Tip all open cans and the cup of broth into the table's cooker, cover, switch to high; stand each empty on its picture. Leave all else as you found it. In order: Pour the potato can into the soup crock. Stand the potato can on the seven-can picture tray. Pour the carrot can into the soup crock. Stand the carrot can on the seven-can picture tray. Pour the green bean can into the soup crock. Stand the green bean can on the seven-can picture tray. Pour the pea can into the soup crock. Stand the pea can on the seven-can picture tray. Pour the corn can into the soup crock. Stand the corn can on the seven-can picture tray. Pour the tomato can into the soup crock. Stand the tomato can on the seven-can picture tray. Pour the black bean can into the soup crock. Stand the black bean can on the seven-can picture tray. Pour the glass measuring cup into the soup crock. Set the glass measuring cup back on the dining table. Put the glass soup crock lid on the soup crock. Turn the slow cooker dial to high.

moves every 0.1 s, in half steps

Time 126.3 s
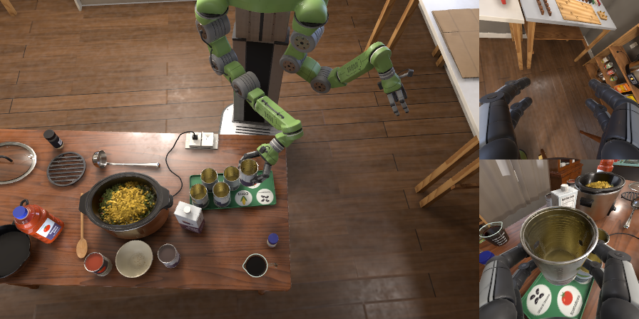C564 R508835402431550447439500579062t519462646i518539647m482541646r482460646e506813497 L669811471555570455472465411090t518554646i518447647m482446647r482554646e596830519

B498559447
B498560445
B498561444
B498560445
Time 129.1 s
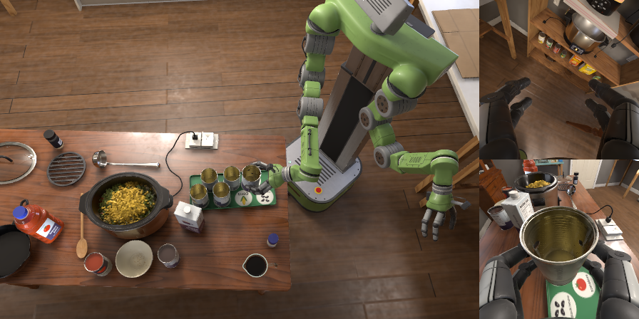C564 R510835395414550510511500599062t519462646i518539647m482541646r482460646e573813466 L674811332509570429418465455090t518554646i518447647m482446647r482554646e654830421

B507558453
B506554456
B505549460
B505544464
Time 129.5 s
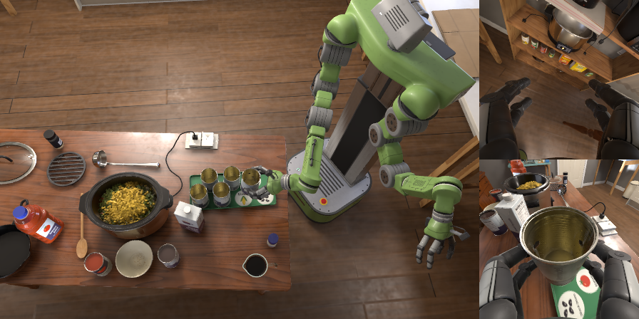C564 R509835392415550519522500598062t519462646i518539647m482541646r482460646e581813455 L665811311501570429413465464090t518554646i518447647m482446647r482554646e656830399

B504538469
B503532474
B502525480
B502518486
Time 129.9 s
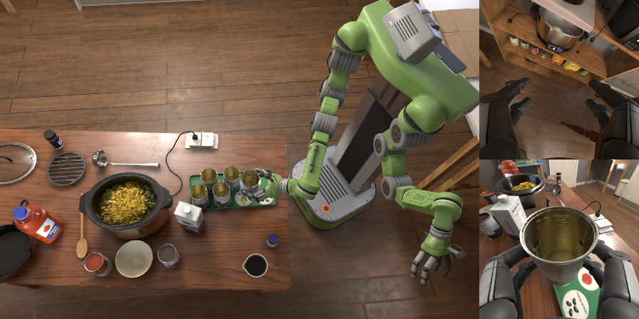C564 R509835390417550526530500595062t519462646i518539647m482541646r482460646e586813447 L658811297495570429411465472090t518554646i518447647m482446647r482554646e656830386

B501510492
hold
hold
hold
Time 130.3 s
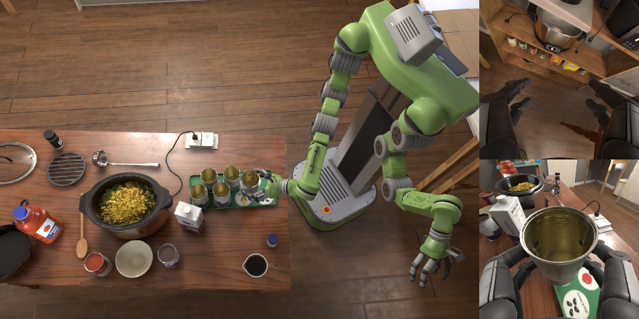C564 R508835390418550527531500595062t519462646i518539647m482541646r482460646e586813445 L656811296495570429410465473090t518554646i518447647m482446647r482554646e655830383

hold
hold
R496524504 L502500500
R489552511
